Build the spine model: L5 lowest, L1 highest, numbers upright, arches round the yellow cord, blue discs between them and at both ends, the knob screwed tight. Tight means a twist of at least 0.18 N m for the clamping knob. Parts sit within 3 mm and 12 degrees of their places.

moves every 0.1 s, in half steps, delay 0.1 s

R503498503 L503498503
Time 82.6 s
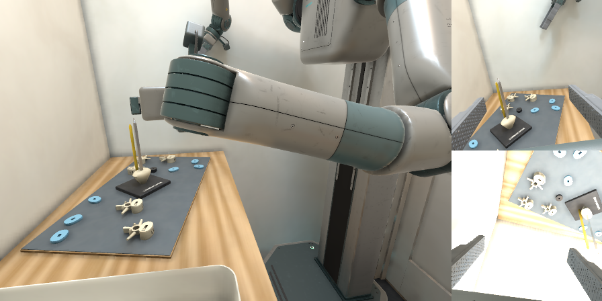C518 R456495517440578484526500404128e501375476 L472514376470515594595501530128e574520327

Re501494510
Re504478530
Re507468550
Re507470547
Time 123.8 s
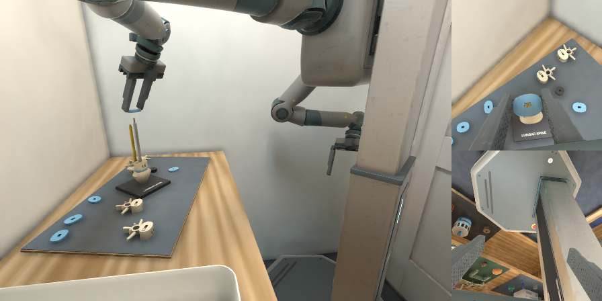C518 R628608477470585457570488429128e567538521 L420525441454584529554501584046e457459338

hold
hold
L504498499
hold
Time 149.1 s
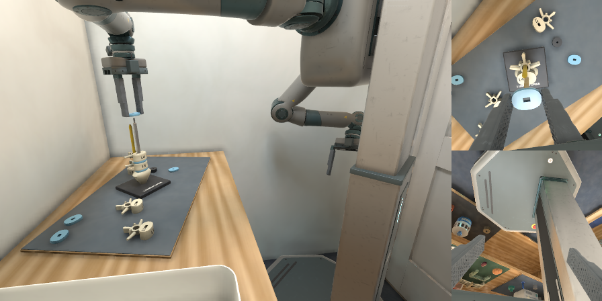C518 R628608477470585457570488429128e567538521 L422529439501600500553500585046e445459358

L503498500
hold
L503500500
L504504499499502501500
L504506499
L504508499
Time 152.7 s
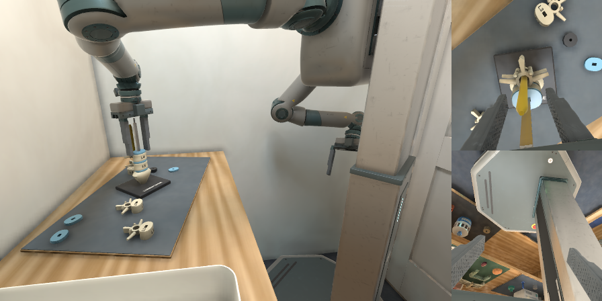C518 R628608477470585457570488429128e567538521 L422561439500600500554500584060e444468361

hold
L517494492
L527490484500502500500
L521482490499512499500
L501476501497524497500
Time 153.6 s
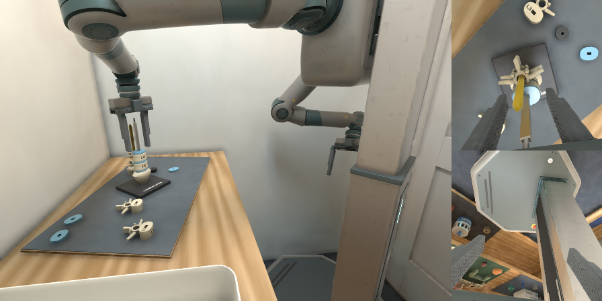C518 R628608477470585457570488429128e567538521 L419557442503600497570500571060e442468367

L463492557493544496500
L473498558493544496500e479504589
L477506559492544497500
L477514557492544497500
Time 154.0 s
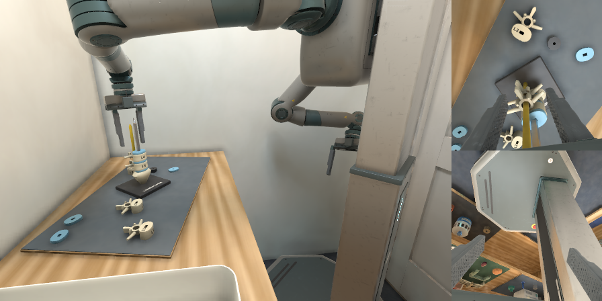C518 R628608477470585457570488429128e567538521 L412557451505600492586499551060e438469381

L476528555493544499500
L474542551493544499500
L473560547493544499500
L472574545492544500500
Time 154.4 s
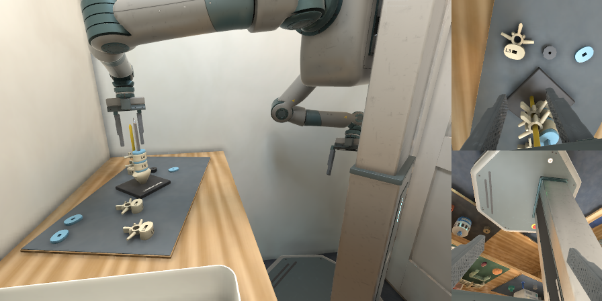C518 R628608477470585457570488429128e567538521 L408562460504599487596499527060e437472396

L470588541492544500500
L470592538493542501500
L474580528494534503500
L483560520496524501500
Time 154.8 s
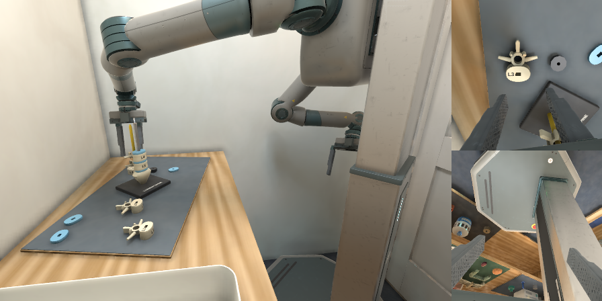C518 R628608477470585457570488429128e567538521 L402577467501598481600499503060e439481411

L491534511497514503500
hold
hold
hold
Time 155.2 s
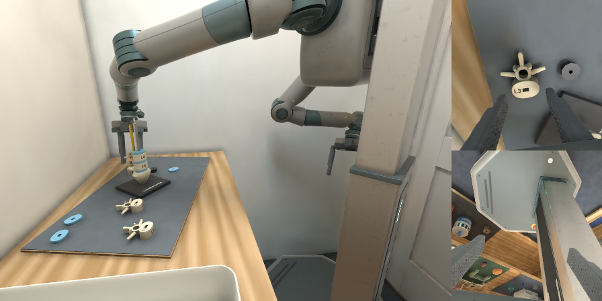C518 R628608477470585457570488429128e567538521 L400583469499598479600500494060e440483415

hold
L501510499
L503524497500502500500
L503536497
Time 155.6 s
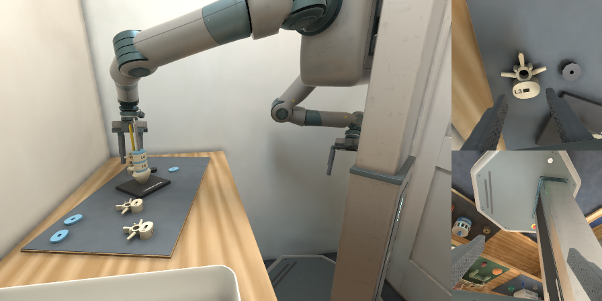C518 R628608477470585457570488429128e567538521 L400584469499598479600500494060e440484416

L504538499
L503534500
L504528501
L503518500
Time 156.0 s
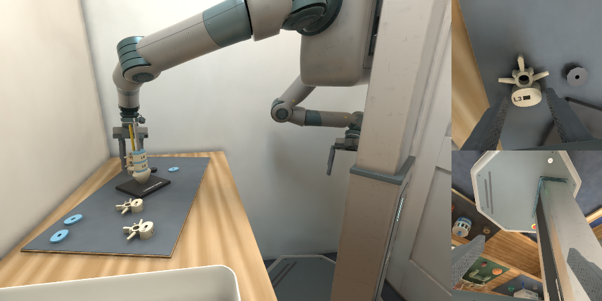C518 R628608477470585457570488429128e567538521 L400591469499598479600500493060e442488418

hold
hold
L503498500500500500479
hold
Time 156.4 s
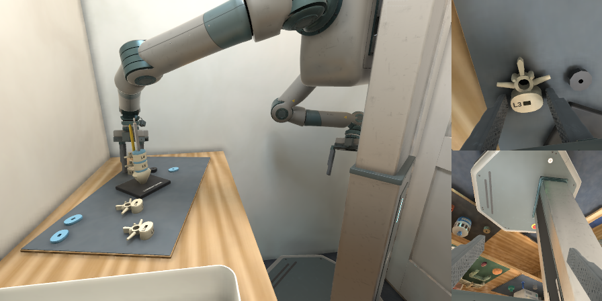C518 R628608477470585457570488429128e567538521 L400593469499598479600500493057e442489418

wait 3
L503498500500500500490
hold
hold
L503480500
L506460497500498500500
L511428489500488500500
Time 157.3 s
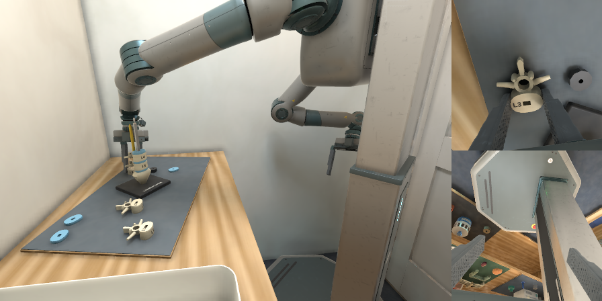C518 R628608477470585457570488429128e567538521 L400592469499598479600500493046e441488417

L520404477500478500500
L528394466500466500500
L533392459499458499500e483440435
L535394456499454499500e486444438
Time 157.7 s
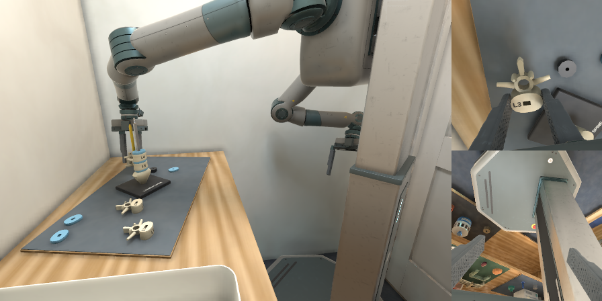C518 R628608477470585457570488429128e567538521 L403577466501598480600501506046e438479407

L535394459499452499500e489442441
L534388463499452499500e493448442
L534382469499452499500e496452448
L531374475499452499500e497448455
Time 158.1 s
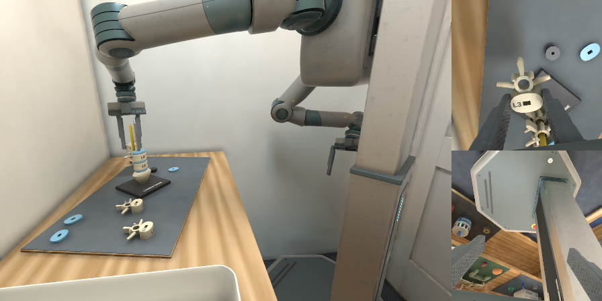C518 R628608477470585457570488429128e567538521 L408559459506598481594501533046e437469395

L530372479499452499500
L530374476499452499500
L531382469499452499500
L535396453500454500500
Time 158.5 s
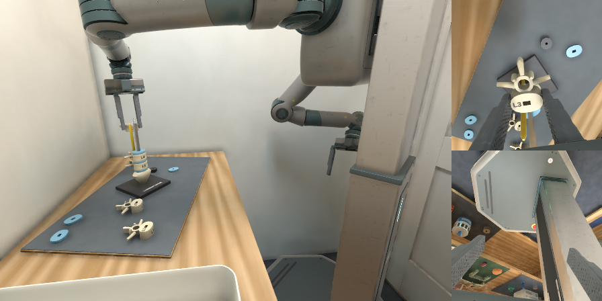C518 R628608477470585456570488429128e567538521 L413539455512598483581500558046e437460387

L541414436500454500500
L544434425501454499500
L544458422500458497500
L533490442500468497500
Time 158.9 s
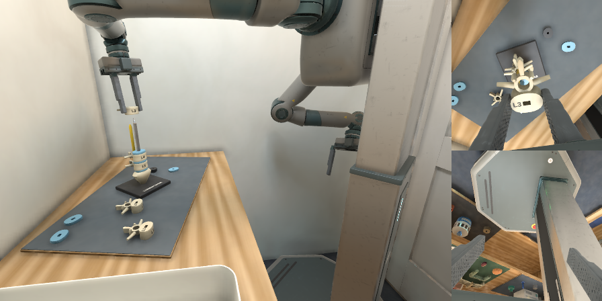C518 R628608477470585457570488429128e567538521 L419525445516598487563500578046e440457372

L521516468499482499500
L510524487
hold
hold
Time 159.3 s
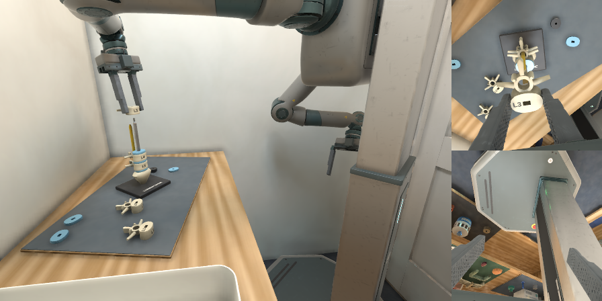C518 R628608477470585457570488429128e567538521 L422527439518598489554500584046e441458367

hold
hold
hold
hold
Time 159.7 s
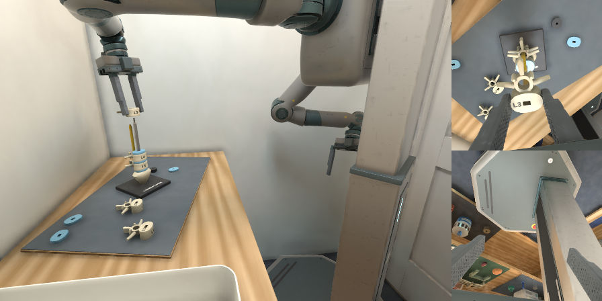C518 R628608477470585457570488429128e567538521 L422527439518598489554500584046e442458367

L504502501
L504504501
L506508500
L503508500
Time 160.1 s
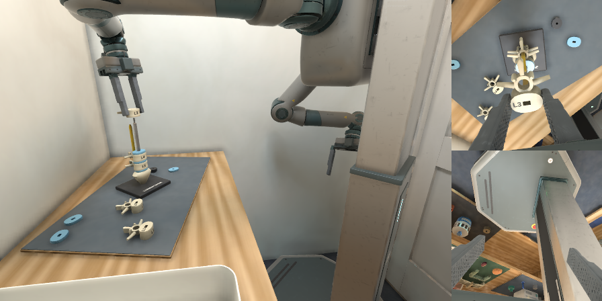C518 R628608477470585457570488429128e567538521 L422528439518598489554500584046e441458367

L503510500
L503510500
L503510500501500501500
L503510500
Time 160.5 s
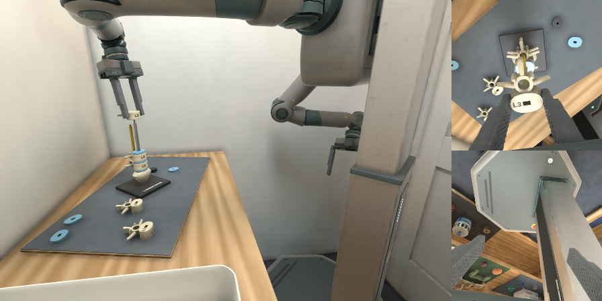C518 R628608477470585457570488429128e567538521 L422530439518598489554500584046e441459367

L503510500
L503510500
L503510500
L503510500
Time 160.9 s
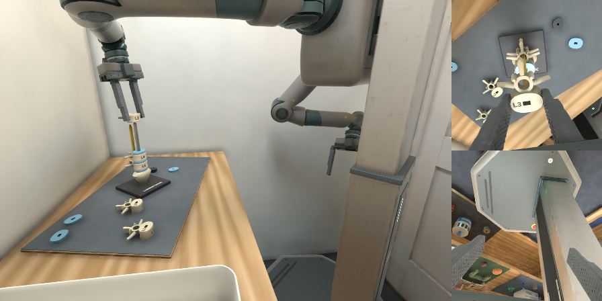C518 R628608477470585457570488429128e567538521 L422532439517598489554500584046e442460367

L503510500
L503508500
hold
L503502500
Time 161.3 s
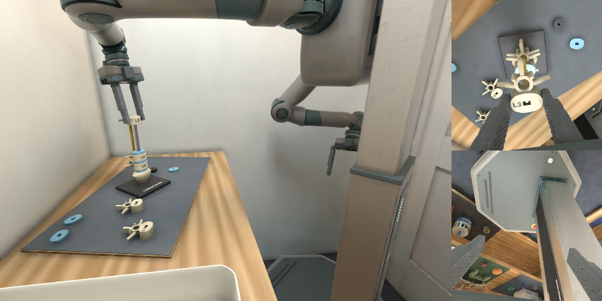C518 R628608477470585457570488429128e567538521 L422534439517598489554500584046e442460367

hold
hold
hold
L503508500
L503520500
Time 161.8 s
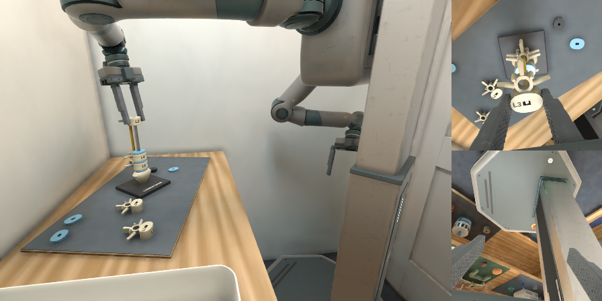C518 R628608477470585457570488429128e567538521 L422535439517598489554500584046e442460367

L503542500
L503560500e497516511
L503574500e496518516
L503578500
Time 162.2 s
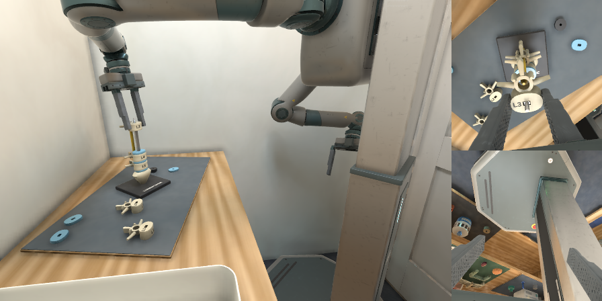C518 R628608477470585457570488429128e567538521 L422542439518598489554500584046e441463368

L503570500
L503560500
L503544500
L503532500500500500514
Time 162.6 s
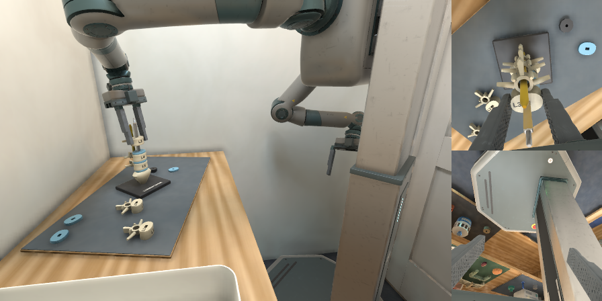C518 R628608477470585457570488429128e567538521 L422554439518598489554500584046e441466370

L503516500
hold
hold
hold
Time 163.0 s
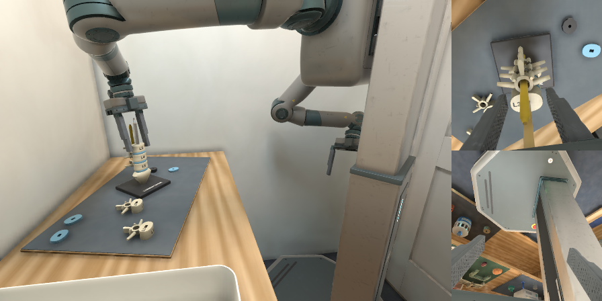C518 R628608477470585457570488429128e567538521 L422558439518598489554500584060e441467370

hold
L518494490
L535488479
L557470466
L567452459
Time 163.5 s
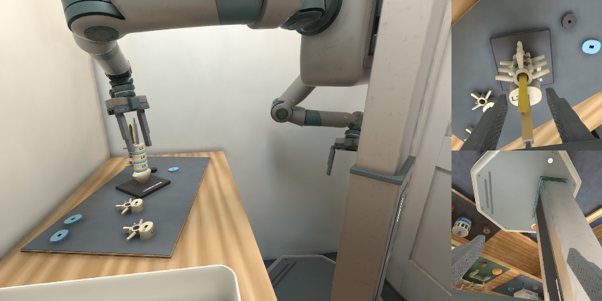C518 R628608477470585456570488429128e567538521 L427556436518598489554500584060e442467366

L559444463
L545450472
L527468484
hold
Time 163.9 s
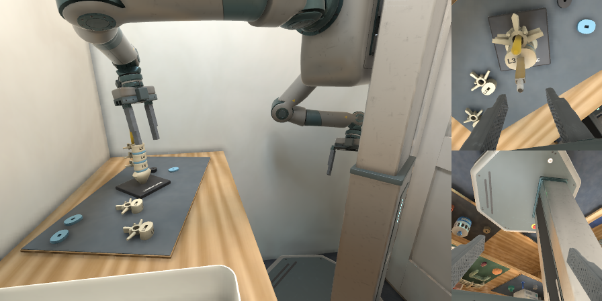C518 R628608477470585457570488429128e567538521 L435548431517598489554500584060e445464358

hold
hold
hold
B500499504
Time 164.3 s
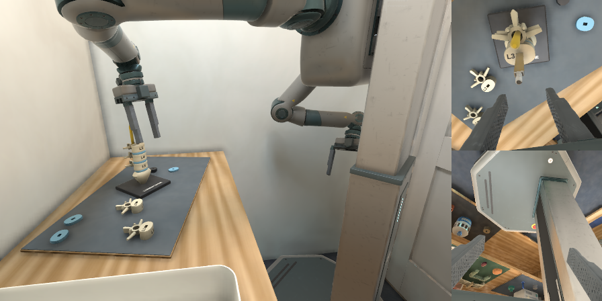C518 R628608477470585457570488429128e567538521 L435548431518598489554500584060e445463358

L503496500 B500497515
B499494531
B499491547
B499489559
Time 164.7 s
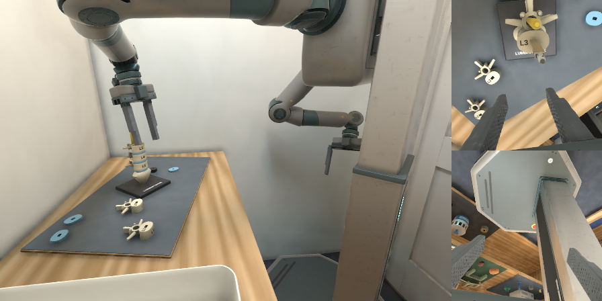C518 R626608481474585454575488435128e561538519 L437548419519598490547500588060e454463347

B499488567
B499487570
B499487569
B499488563
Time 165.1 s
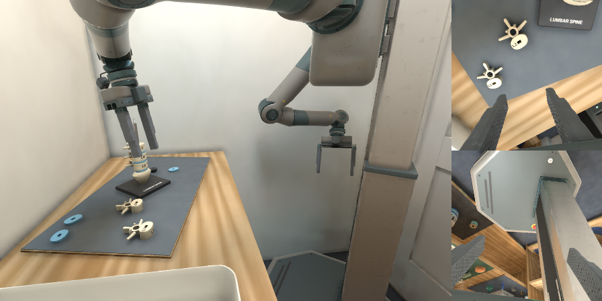C518 R620608489484585450587488452128e548538514 L447548390520598495528500596060e478463323

B499490552
B500493538
B500496522
hold
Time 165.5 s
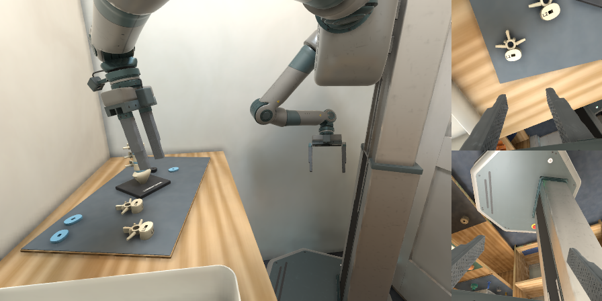C518 R615608493490585448592488463128e541538509 L456548375520598497516499599060e494463312

hold
hold
hold
L489504506501502507500
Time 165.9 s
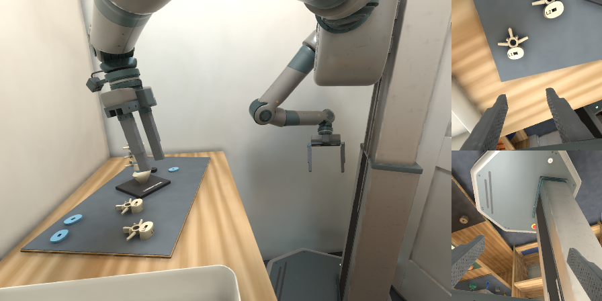C518 R615608493490585448592488463128e541538509 L455548375521598497516500599060e494463312

L469512511503504514500
L439526518506506525500
L414538524507510535500
L397548524508512542500
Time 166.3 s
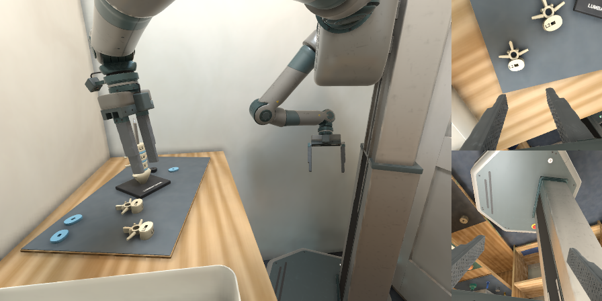C518 R615608493490585448592488463128e541538509 L447552377509600499519499598060e493465313

L390552522510516544500
L387556520511518545500
L387558514513520547500
L388562513514520545500e496528510
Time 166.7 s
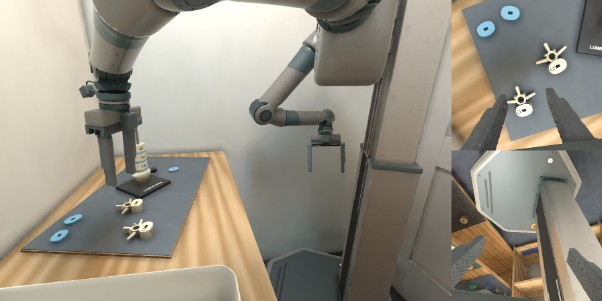C518 R615608493490585448592488463128e541538509 L428561380485599505529500596060e491469315

L388562513517522545500e494528511
L387564517517520545500
L385566518517518545500
L387564525520516545500
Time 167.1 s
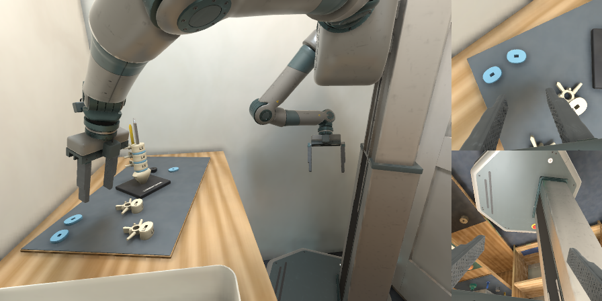C518 R615608493490585448592488463128e541538509 L408573382462591517540499592060e490475318

L391562530520512542500
L411550527517510537500
L435536523511506528500
L465520513
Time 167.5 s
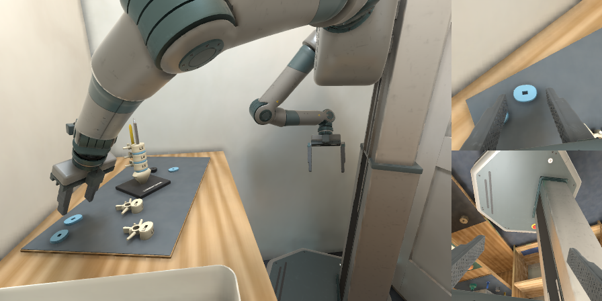C518 R615608493490585448592488463128e541538509 L392582387446579528546500589060e487484324

hold
L496500501501500504500
hold
hold
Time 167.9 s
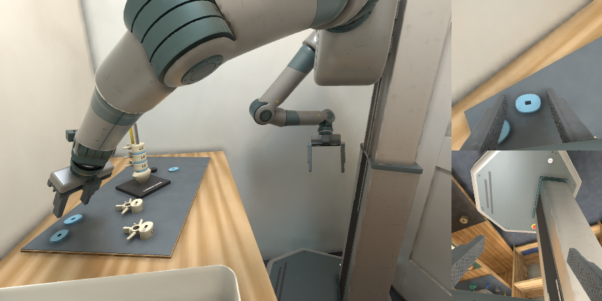C518 R615608493490585448592488463128e541538509 L390584387443577530546500589060e487486325

hold
L499506504
L494516506500502500500
L489528508e482512530
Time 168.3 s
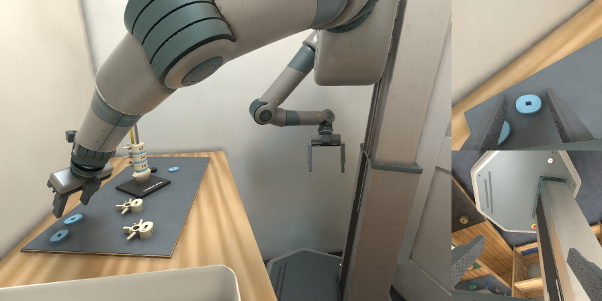C518 R615608493490585448592488463128e541538509 L389585388443577530546500589060e486487326

L487536507e480516534
L490534507e483516531
L499530504
L501518501
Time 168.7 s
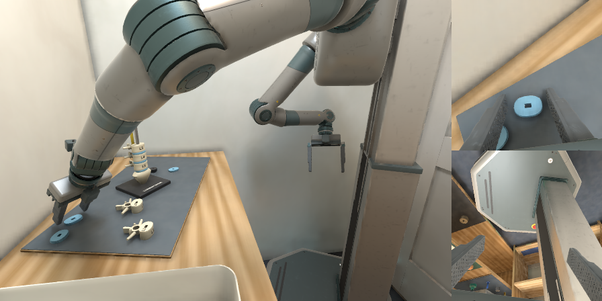C518 R615608493490585448592488463128e541538509 L387591389443577530547500588060e484490330

hold
hold
L503498503500500500479
hold
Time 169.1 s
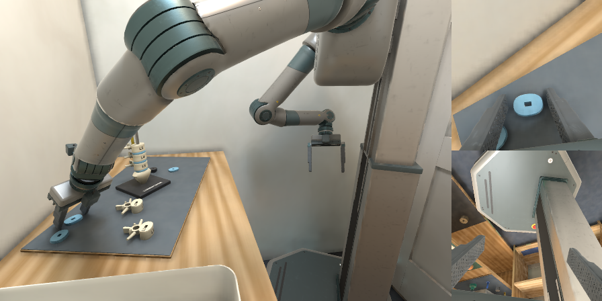C518 R615608493490585448592488463128e541538509 L387592388443577530547500588052e484490331

hold
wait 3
L503478503500500500490
L506458506
L514426520500502500500
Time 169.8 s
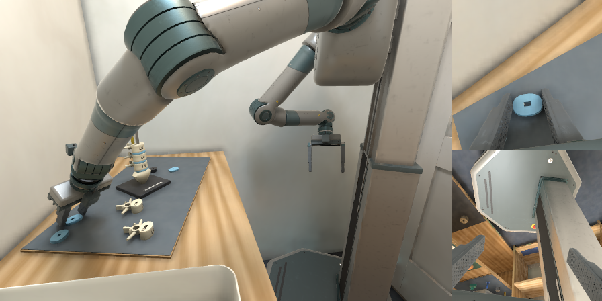C518 R615608493490585448592488463128e541538509 L387591389443577530547500588046e484489330

L528406537500504500500
L541394558501506501500
L548390571501506501500e506458475
L552390578500506500500
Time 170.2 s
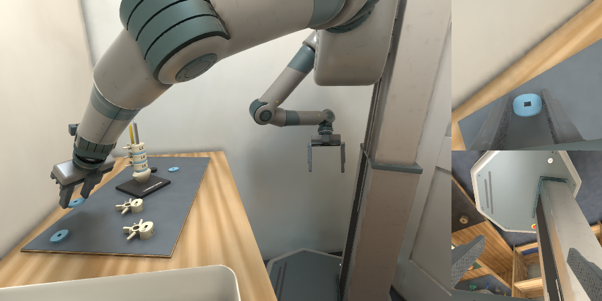C518 R615608493490585448592488463128e541538509 L391576395444576532549500587046e486483324

L551388576500506500500
L551386574
L548384568
L545380562
